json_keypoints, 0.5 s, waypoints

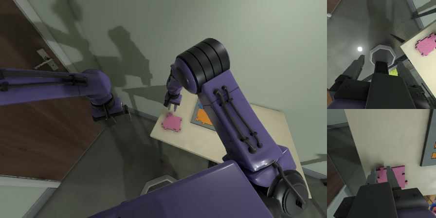R 532 -222 58, 0 -1 -100, -61 -79 1, 29. L 414 90 227, 0 0 -100, 0 -100 0, 94. Base. Camera 121 -23 639, 58 -19 -79, -31 -95 0
{"right": {"points": [531.7, -221.3, 178.4, 546.7, -202.5, 58.3, 516.6, -241.6, 58.6]}, "left": {"points": [414.2, 90.3, 347.0, 414.2, 33.3, 227.0, 414.2, 147.3, 227.0]}, "base": [0.0, 0.0, 0.000]}

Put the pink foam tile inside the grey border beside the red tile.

{"right": {"points": [532.0, -221.6, 136.5, 547.1, -202.1, 16.5, 516.6, -240.9, 16.5]}, "left": {"points": [414.2, 89.9, 346.9, 414.2, 32.9, 226.8, 414.2, 146.9, 226.9]}}
